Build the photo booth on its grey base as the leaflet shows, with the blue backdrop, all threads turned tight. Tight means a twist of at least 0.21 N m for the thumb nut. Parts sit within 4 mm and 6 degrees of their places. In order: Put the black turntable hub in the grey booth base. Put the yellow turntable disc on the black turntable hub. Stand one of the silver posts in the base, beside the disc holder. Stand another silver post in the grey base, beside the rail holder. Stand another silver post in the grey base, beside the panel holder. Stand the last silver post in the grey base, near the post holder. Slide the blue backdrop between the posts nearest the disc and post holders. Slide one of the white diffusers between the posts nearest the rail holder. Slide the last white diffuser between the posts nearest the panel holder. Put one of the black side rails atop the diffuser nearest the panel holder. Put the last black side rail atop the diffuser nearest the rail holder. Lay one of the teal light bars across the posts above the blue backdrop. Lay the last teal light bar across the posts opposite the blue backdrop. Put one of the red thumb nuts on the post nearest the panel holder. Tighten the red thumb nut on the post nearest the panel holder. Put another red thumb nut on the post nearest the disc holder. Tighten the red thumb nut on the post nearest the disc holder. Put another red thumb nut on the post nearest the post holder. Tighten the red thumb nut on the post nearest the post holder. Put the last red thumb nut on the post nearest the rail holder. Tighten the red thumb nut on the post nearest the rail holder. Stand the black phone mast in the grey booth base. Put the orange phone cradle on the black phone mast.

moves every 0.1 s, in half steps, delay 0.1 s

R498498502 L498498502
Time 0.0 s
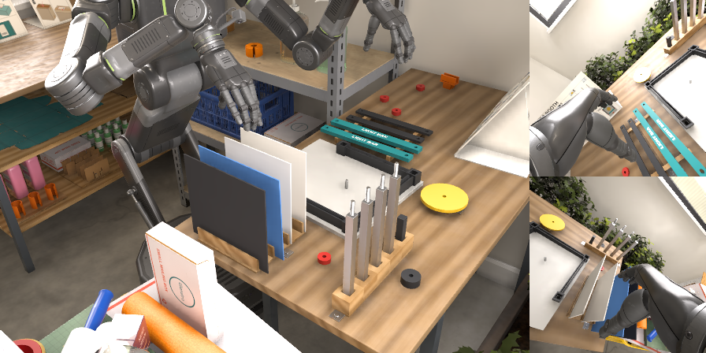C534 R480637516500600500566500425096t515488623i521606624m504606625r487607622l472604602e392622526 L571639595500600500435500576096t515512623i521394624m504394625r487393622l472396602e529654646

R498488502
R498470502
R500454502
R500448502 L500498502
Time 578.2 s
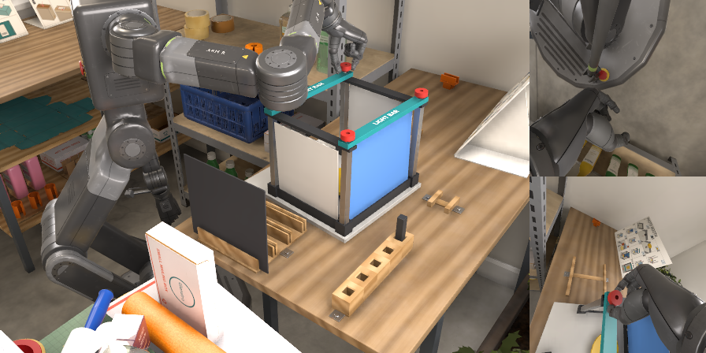C534 R545640578500600499595500530014t515525624i515565625m507545563r490543556l478542551e504608495 L396810656490568573471428563027t515483624i515424626m507456574r490460566l479461559e385683648

R500496502500586500500t502497499i501504499e522484576
R500498502498560500500t502497500i500504500e515474554
R500498502498508500500
R498500502498456502500t499499501i499502501m500499502r500499502l500499501
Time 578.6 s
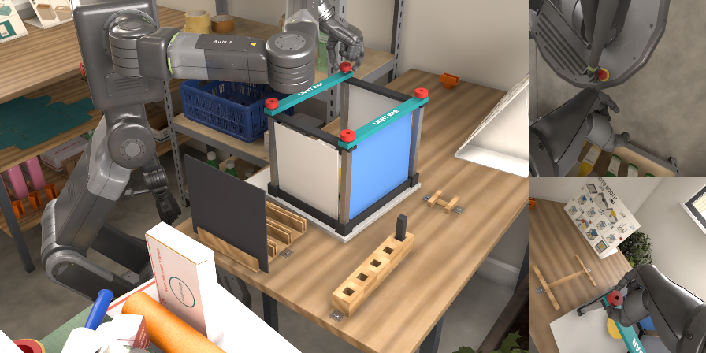C534 R545640578501600500596499473019t517523624i516569625m507545563r490543556l478542551e508605508 L396810656490568573471428563027t515483624i515424626m507456574r490460566l479461559e384684648

R498498500500416502500m500499506r500498503l501498503
R498500498500396502500t498500500r500498507l501498506
R500498498500386502500m500500506r500500504l500500504
R500498500500384500500m500500505r500500503l500499502
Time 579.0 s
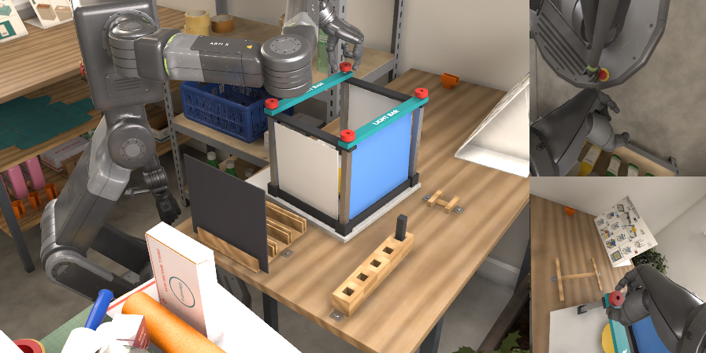C534 R545640579500600498598500518020t516522624i515571626m507543568r490541560l479540554e505605498 L396810656490568573471428563027t515483624i515424626m507456574r490460566l479461559e384684649

R502498500502390500500m500500504r500500502l500500502
R502498500502392500500
R502498502502394500500m499500502r500500502
R502498502502394500500r500500502l500500501
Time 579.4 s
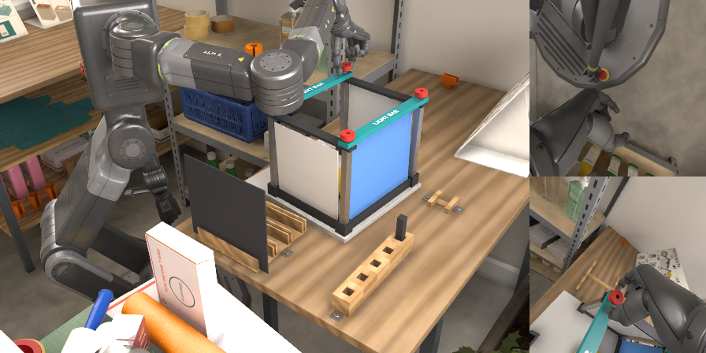C534 R544640578501600498559501580020t515522624i515571626m507543573r490541564l478540558e501608489 L396810656490568573471428563027t515483624i515424626m507456574r490460566l479461559e384684649

R502498502502394502500
R502498502502390502500r500499501l501500501
R500500502500386500500r500499501e531496583
R500500502500384500500t500501500i500498500l501499501e531478597
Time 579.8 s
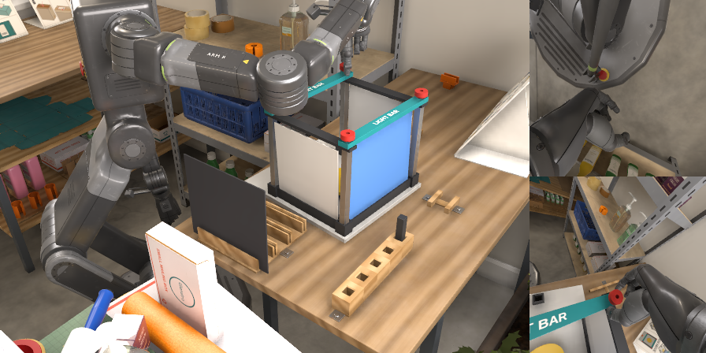C534 R545640578501600499491501600020t515522624i515571626m506543574r490541565l478540559e504611497 L396810656490568573471428563027t515483624i515424626m507456574r490460566l479461559e384684649

R500498502500398500500t500505500i500495500
R500498502500416500500
R500500500498466500500t500504500
R500498500498520500500i500496499m500500499r500500499
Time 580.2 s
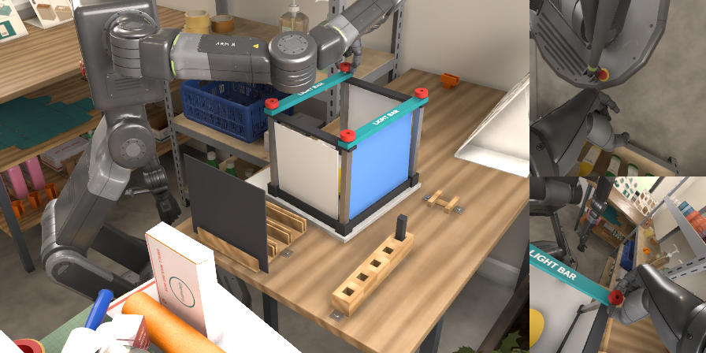C534 R545640579500600501429500571015t515526624i516568626m506543574r490540566l479539560e509608514 L396810656490568573471428563027t515483624i515424626m507456574r490460566l479461559e384684648

R500498498498548500500t500507499i500492498m500500498r500500498l500501498
R498498498500548500500t501511497i501487496m501500497r500500497l500500497e489506448
R500498498500542500500m501500497r500500497l501500497
R500498500500538500500t502510497m500500497r500500497l501500497
